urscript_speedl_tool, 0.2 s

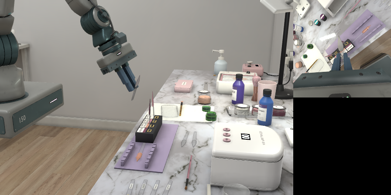R -46 266 1033, 47 88 -6, -69 32 -65, 8. Base. Camera 440, 0 28 96, 100 1 0

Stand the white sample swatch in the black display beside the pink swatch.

speedl(in_tool([-0.024, -0.038, -0.007, 0.04, 0.19, -0.27]), a=5)
rq_move(254)
set_base([0.000, 0.000, 0.00])
